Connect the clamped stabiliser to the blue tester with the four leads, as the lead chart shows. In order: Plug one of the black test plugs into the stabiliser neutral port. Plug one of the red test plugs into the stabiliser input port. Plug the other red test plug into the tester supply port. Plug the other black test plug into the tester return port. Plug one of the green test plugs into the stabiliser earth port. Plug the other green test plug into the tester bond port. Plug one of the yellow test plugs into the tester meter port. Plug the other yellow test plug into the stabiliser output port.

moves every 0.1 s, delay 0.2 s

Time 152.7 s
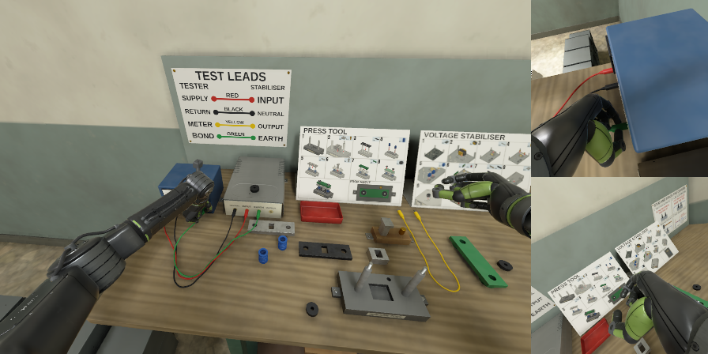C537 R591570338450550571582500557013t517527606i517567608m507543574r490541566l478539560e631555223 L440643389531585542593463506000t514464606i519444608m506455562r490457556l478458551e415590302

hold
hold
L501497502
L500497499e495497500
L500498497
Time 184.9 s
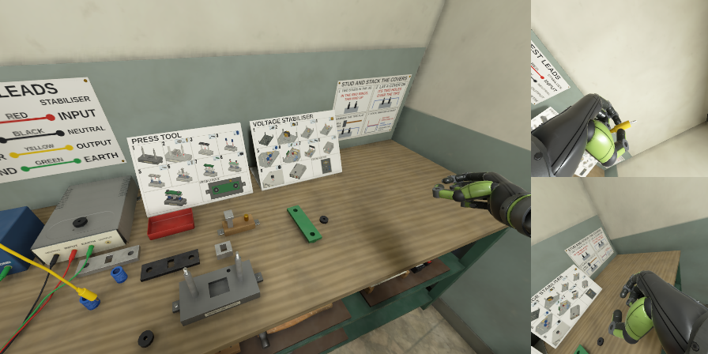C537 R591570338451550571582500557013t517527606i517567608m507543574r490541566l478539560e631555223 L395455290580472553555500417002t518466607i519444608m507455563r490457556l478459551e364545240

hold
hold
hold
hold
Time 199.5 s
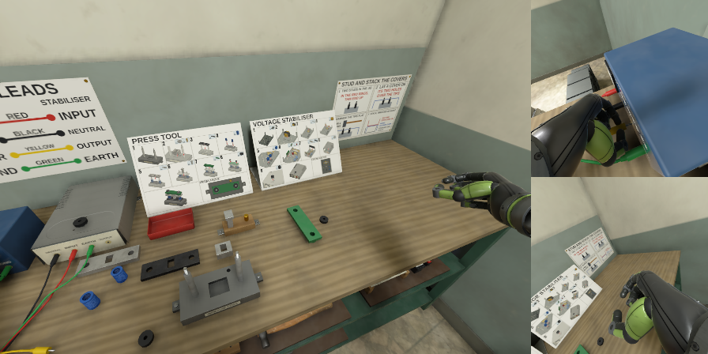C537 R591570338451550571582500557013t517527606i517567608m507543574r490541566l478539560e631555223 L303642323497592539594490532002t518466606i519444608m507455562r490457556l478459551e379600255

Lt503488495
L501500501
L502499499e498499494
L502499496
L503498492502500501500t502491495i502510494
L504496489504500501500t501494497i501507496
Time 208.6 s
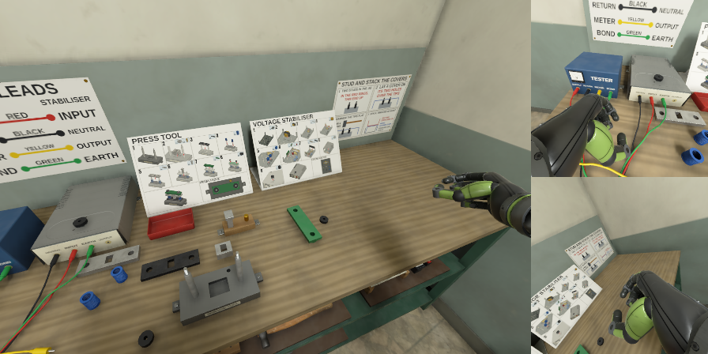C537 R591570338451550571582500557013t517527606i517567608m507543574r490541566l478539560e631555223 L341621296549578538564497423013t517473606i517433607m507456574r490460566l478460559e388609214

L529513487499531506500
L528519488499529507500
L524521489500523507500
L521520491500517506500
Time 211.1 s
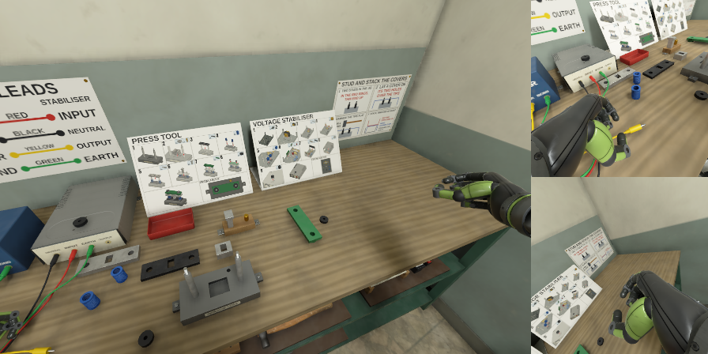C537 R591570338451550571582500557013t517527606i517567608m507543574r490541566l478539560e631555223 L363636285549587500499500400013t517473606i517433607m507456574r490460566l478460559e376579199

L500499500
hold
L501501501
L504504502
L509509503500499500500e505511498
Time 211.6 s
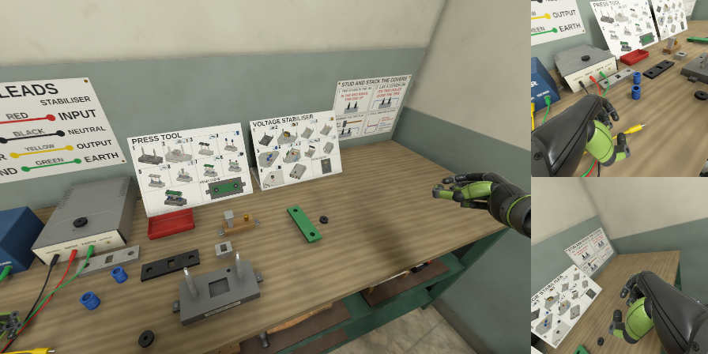C537 R591570338451550571582500557013t517527606i517567608m507543574r490541566l478539560e631555223 L363636285549587500499500400013t517473606i517433607m507456574r490460566l478460559e376578199

L514514504500498500500e509519497
L515517505e511522498
L514517504500499500500e510521500
L510515503e510519500
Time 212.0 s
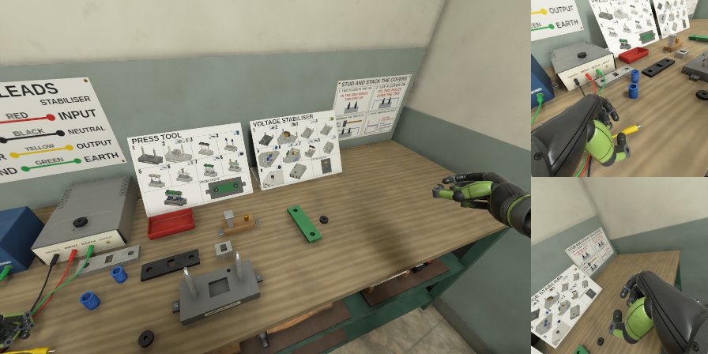C537 R591570338451550571582500557013t517527606i517567608m507543574r490541566l478539560e631555223 L367641286549587501501500400013t517473606i517433607m507456574r490460566l478460559e378583199

L506512502e508516501
L503510501e506512502
L501509500e505511502
L500506500e505510502
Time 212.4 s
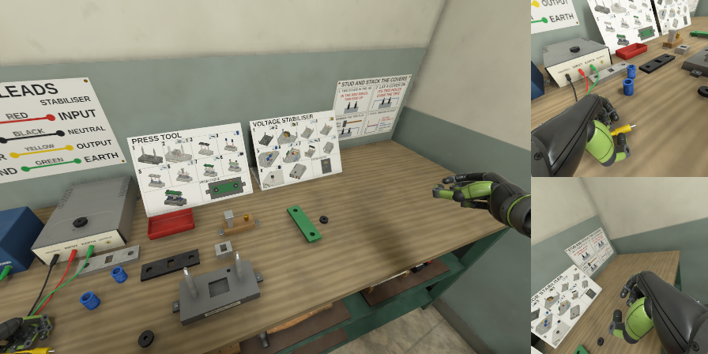C537 R591570338451550571582500557013t517527606i517567608m507543574r490541566l478539560e631555223 L371647287549587501502500400013t517473606i517433607m507456574r490460566l478460559e382591199

L500504500e505509502
L500502501e504506501
Le502503500
hold
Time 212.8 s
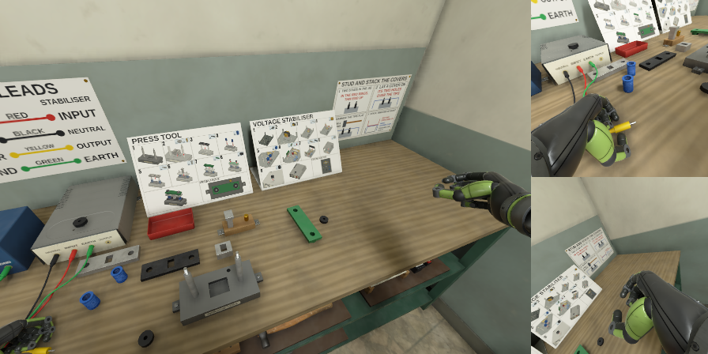C537 R591570338451550571582500557013t517527606i517567608m507543574r490541566l478539560e631555223 L371650287549587501502500400013t518473606i517434607m507456574r490460566l478460559e384596200

Lt500499501i500500501
hold
Li500499501
Lt499497501i500503501
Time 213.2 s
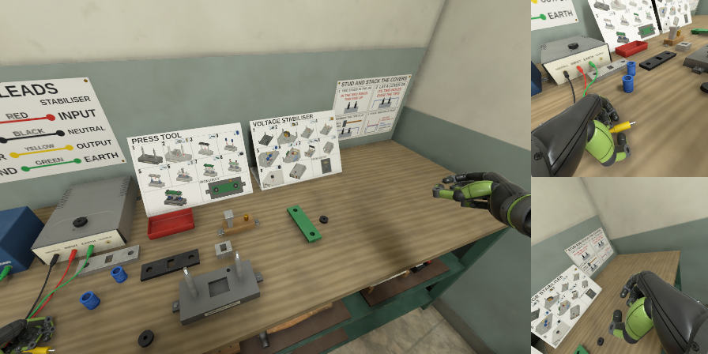C537 R591570338451550571582500557013t517527606i517567608m507543574r490541566l478539560e631555223 L370649288549587501502501400013t518472606i517434608m507456574r490460566l478460559e384596201

L501501500t499495500i500505500
hold
Li501505500
Lt500498500i501505500
Li501505500
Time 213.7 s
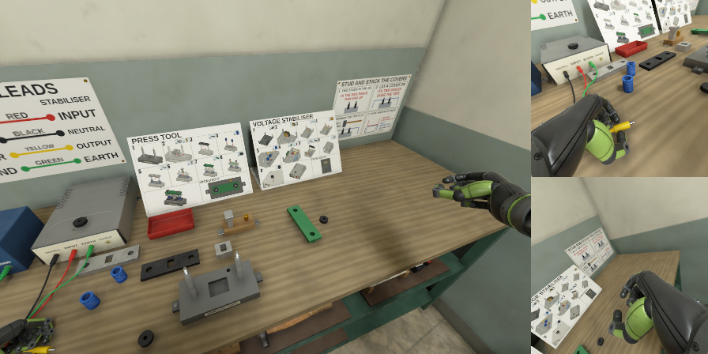C537 R591570338451550571582500557013t517527606i517567608m507543574r490541566l478539560e631555223 L371649287549587501502500400006t518468606i518438608m507456574r490460566l478460559e384596200

Lt500498500i501505500
Lt500499499i500502499m500500499
Lt500494497i501505496m500500497r500500497l501500498
Lt500490495i501509494
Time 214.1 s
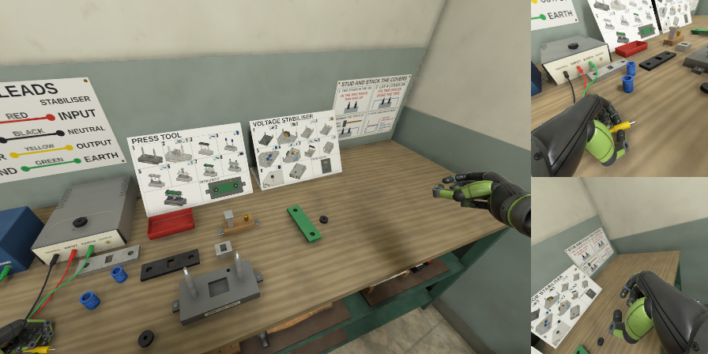C537 R591570338451550571582500557013t517527606i517567608m507543574r490541566l478539560e631555223 L371649288549587501502500400003t518467606i519443608m507456574r490460566l478460559e384596200

Li501508495m500500497r500500497l501500497
Lt501490496i502510496m500500497r500500497
Lm500500497l501500498
Lm500500497r500500497l500500498
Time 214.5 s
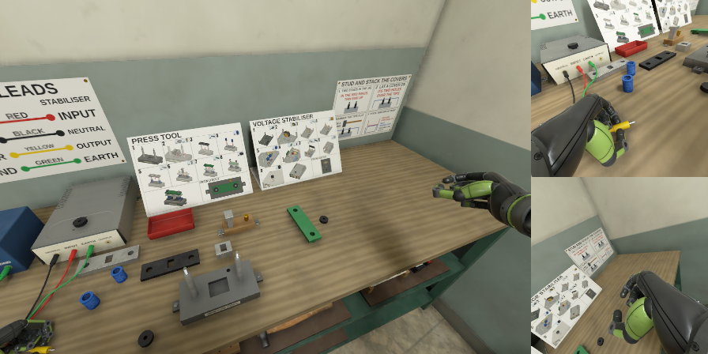C537 R591570338451550571582500557013t517527606i517567608m507543574r490541566l478539560e631555223 L371650287549587501502500400001t518466605i519443607m507456571r491460563l479460557e384596200

Li501510494m500500497l500500498
Lm500500497r500500497l500500498
hold
Lt501490495m500500497r499499498l500499498
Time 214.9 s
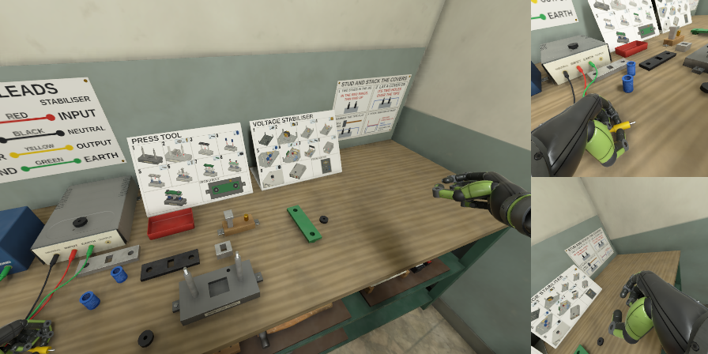C537 R591570338451550571582500557013t517527606i517567608m507543574r490541566l478539560e631555223 L371649287549587501502500400001t518466606i519444607m507456567r491460560l479460554e384596200

hold
L500500500
Lm500499499r500499499l500499499
L500498500500499500500t501491495i502509495
L500495501t500493497i501507497r500499499l500499499
L500488502500496498500t500496498i501505498r500499499
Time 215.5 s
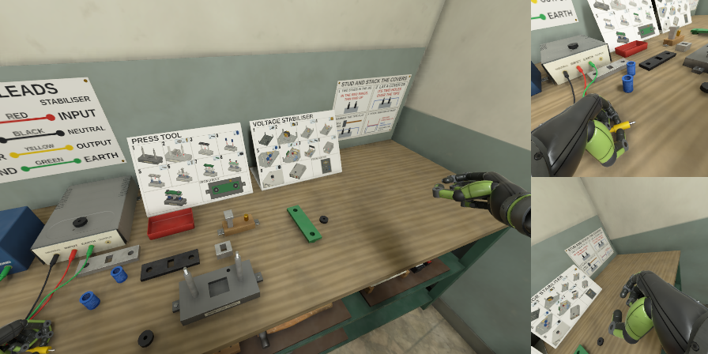C537 R591570338451550571582500557013t517527606i517567608m507543574r490541566l478539560e631555223 L371649287549587501502500400001t518466606i519444607m507456563r490459557l478459552e384596200

L501480504500491496500i501504498r500498499e504501495
L501473507500485494500e511507492
L501469509500479493500e512505489
L502465511501475492500e516509488
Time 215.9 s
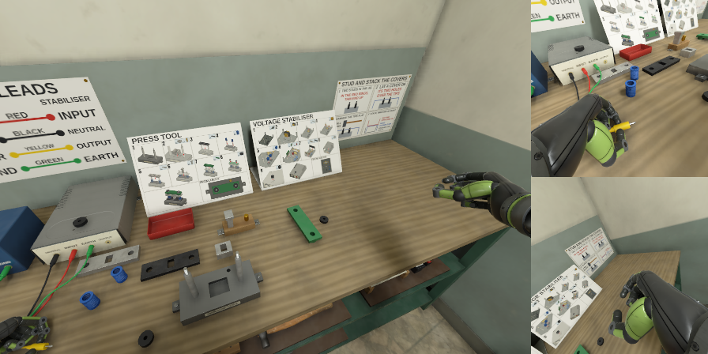C537 R591570338451550571582500557013t517527606i517567608m507543574r490541566l478539560e631555223 L371645288551586505509500400002t518466606i519443608m507455563r490458556l478458551e386596198

L502463511502472491500e517509488
L503466513502470492500i501506497e517510490
L504469516501470493500t501494497i501507496e517515497
L505477523501470495500t501493496i501508495e512518506
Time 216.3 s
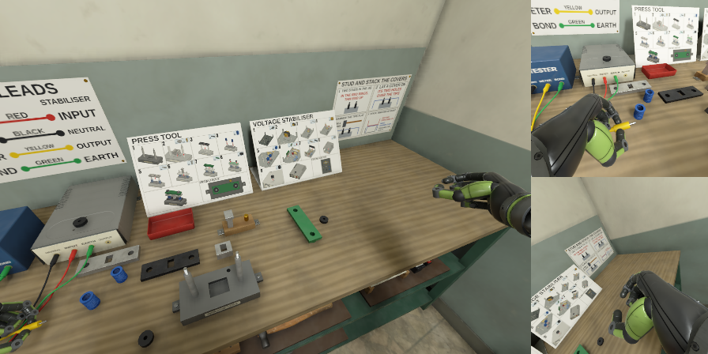C537 R591570338451550571582500557013t517527606i517567608m507543574r490541566l478539560e631555223 L371630293555579525544498410002t518466606i519443608m507455563r490457556l478458551e392599194

L504485530500470496500t501492496i501509495e505518516
L505492538500470497500t501491495i502510494e500523531
L504497544499469499500t501490495
L505502544496469500500
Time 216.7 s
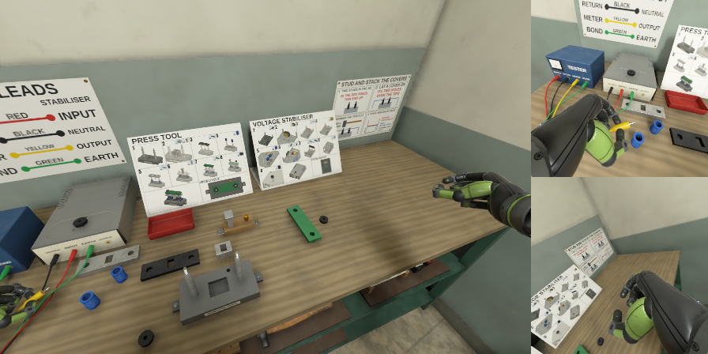C537 R591570338451549571582500557013t517527606i517567608m507543574r490541566l478539560e631555224 L373619306542575552582494443001t518466606i519444608m507455563r490457556l478458551e396609200

L506505541495469500500
L507511532494470500500
L509518524492470499500
L509525517491473499500
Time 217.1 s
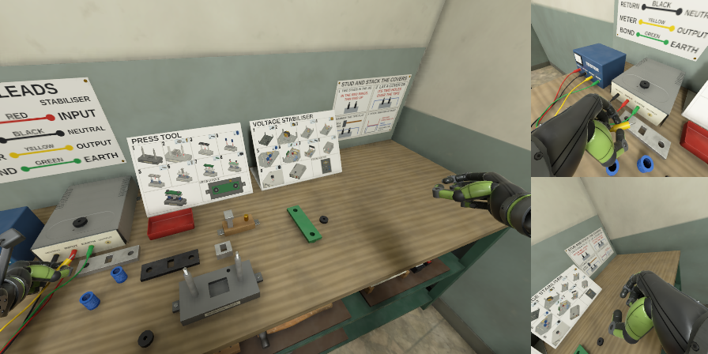C537 R591570338451550571582500557013t517527606i517567608m507543574r490541566l478539560e631555223 L375620322519577561598492480001t517465606i519444608m507455563r490457556l478458551e395617219

L507530515490476498500e514509544
L505529513491482498500t502491496i502509495e512505535
L502525513493488498500t502493497i501507496
L500517509496493498500t501496498i500505498
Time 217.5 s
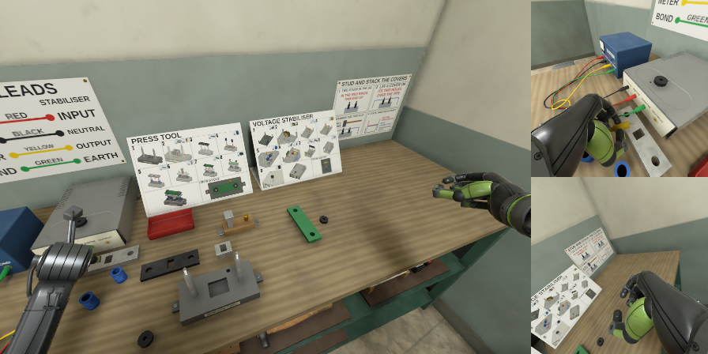C537 R591570338451550571582500557013t517527606i517567608m507543574r490541566l478539560e631555223 L377631331497584554597490522001t517465606i519444608m507455563r490457556l478458551e400623241

L499509506498497499500
L499504503
L499502501
Li501505497
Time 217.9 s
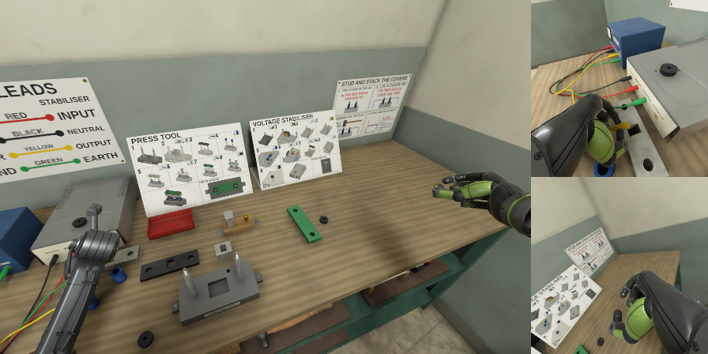C537 R591570338450550571582500557013t517527606i517567608m507543574r490541566l478539560e631555223 L377639335492588548593490535002t518466606i519443608m507455563r490457556l478458551e404624250

hold
L500499499
hold
hold
hold
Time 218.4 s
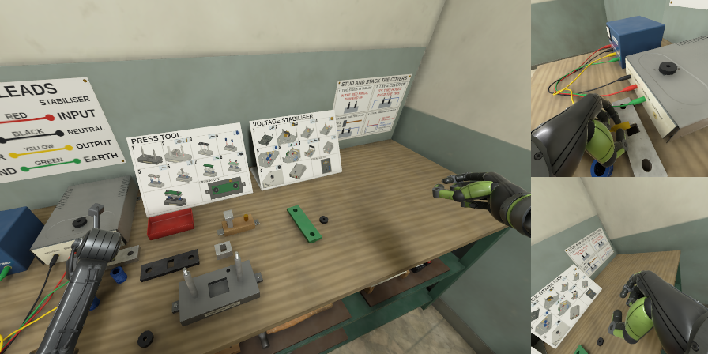C537 R591570338450550571582500557013t517527606i517567608m507543574r490541566l478539560e631555223 L377640335492588547593490535002t518466606i519443608m507455563r490457556l478458551e404624250

hold
L499499498
hold
L499499499
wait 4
Le485492498
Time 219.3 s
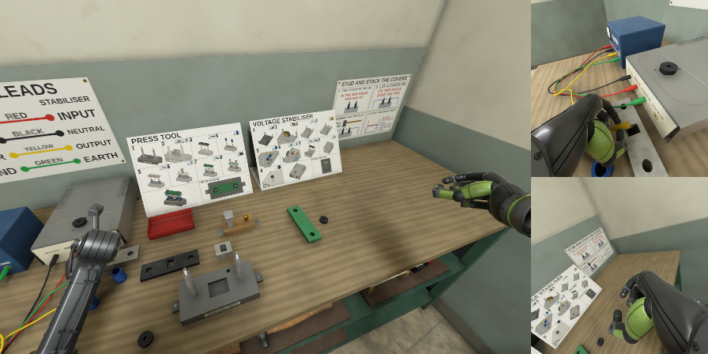C537 R591570338450550571582500557013t517527606i517567608m507543574r490541566l478539560e631555223 L377640335492588547593490535002t518466606i519443608m507455563r490457556l478458551e404624250

Le470482496
Lt501496498e465476496
L499499499e467474498
L499499499t501495497i501507496e470473500
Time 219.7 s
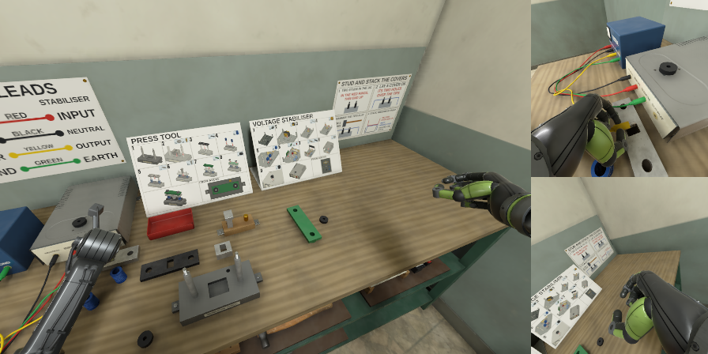C537 R591570338450550571582500557013t517527606i517567608m507543574r490541566l478539560e631555223 L377640335492588548593490535002t518466606i519443608m507455563r490457556l478458551e398620249

L499499499500500500500t501496498i501506497e471471502
Li501505497e473469504
Lt501495498i501506497e476468505
Lt501494497i502507496e479468507
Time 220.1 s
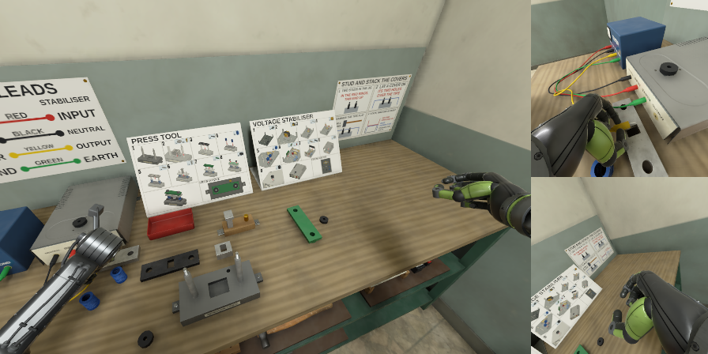C537 R591570338450550571582500557013t517527606i517567608m507543574r490541566l478539560e631555223 L377640335491588548593490535002t518466606i518443608m507455563r490457556l478458551e382605250

Lt501492496i502508495e482470507
Lt501494497i501507496
L500498499t501495498i500506497e496493502
Lt501497499i500505498
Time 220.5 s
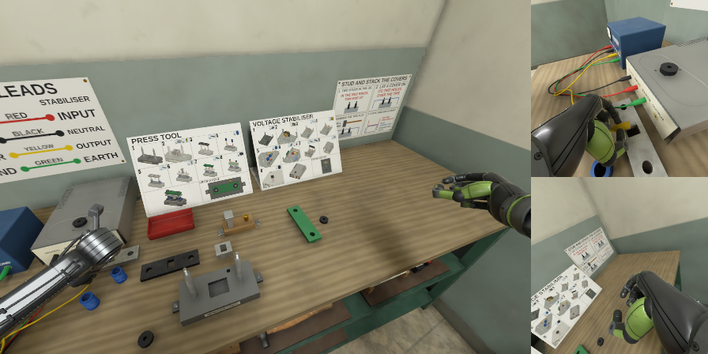C537 R591570338451550571582500557013t517527606i517567608m507543574r490541566l478539560e631555223 L377640335491588547593490535002t518466606i519443608m507455563r490457556l478458551e375595252

hold
hold
L499501503500499500500t500496498
L498502508500497500500
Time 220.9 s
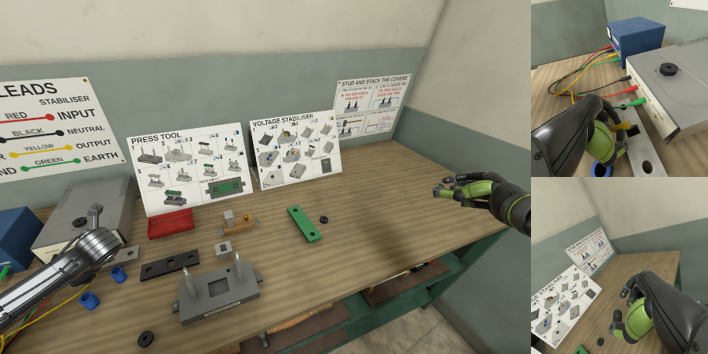C537 R591570338451550571582500557013t517527606i517567608m507543574r490541566l478539560e631555223 L377640335492588548593490535002t518466606i518443608m507455563r490457556l478458551e374593252

L497503513500496500500
L496504516501496500500
L496503514501497500500
L496500511
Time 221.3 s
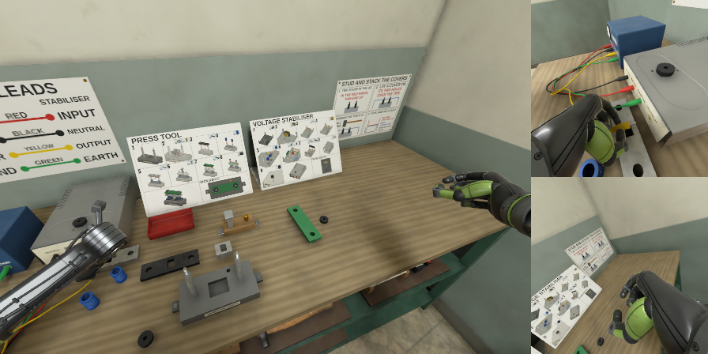C537 R591570338451550571582500557013t517527606i517567608m507543574r490541566l478539560e631555223 L376641340490588547592490539002t518466606i518443608m507455563r490457556l478458551e377595256

L496499509
L497499508
L498499506
L498498505
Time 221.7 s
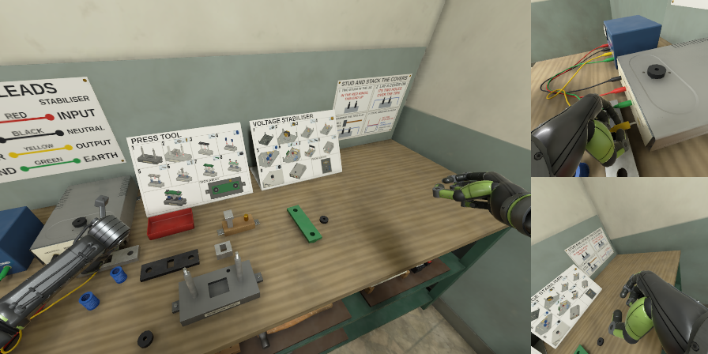C537 R591570338451550571582500557013t517527606i517567608m507543574r490541566l478539560e631555223 L374642345489587547591490540002t518466606i518443608m507455563r490457556l478458551e380598261

L498499504
L499499503
Lt501495498i501506497
L499499501t502494497i502507496
